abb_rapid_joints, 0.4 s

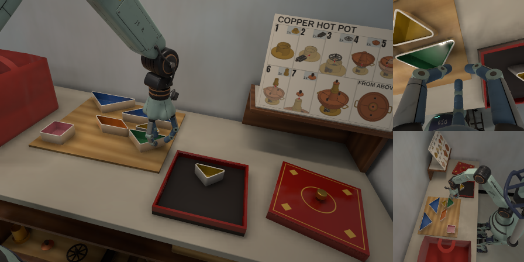R joints 24 29 100 6 41 105, 441 -206 78, 1 -1 -100, -68 -74 0, 30, tips 0 -23 147, 20 11 147, -20 12 146. Torso joints 207. Base. Camera -145 -414 528, 82 13 -55, 22 -97 10
MoveAbsJ [24.0,28.6,100.3,6.1,41.5,104.5], vmax, fine, tool0;
g_MoveTo 29.9;
Set_thumb [0.0,-23.3,146.6];
Set_index [19.8,11.1,146.6];
Set_middle [-19.8,11.5,146.3];
Set_torso [206.5];
Set_base [0.0,0.0,0.0];

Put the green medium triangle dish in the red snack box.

MoveAbsJ [20.1,29.4,100.3,5.9,40.5,108.1], vmax, fine, tool0;
g_MoveTo 30.0;
Set_thumb [0.0,-23.4,146.5];
Set_index [19.4,11.4,146.5];
Set_middle [-19.9,11.5,146.3];
Set_base [0.0,-0.1,0.0];
